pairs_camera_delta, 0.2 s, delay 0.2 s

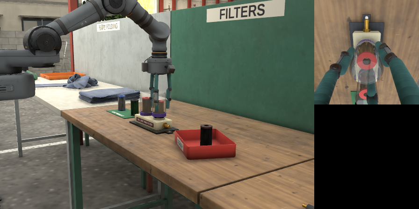R 8 5 1392, 0 98 18, -27 17 -95, 58. Camera 357, 0 -98 -18

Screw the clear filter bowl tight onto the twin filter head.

position x=+0 y=+11 z=+1 rotation rx=+0.0 ry=+6.2 rz=+1.0 grip=-11
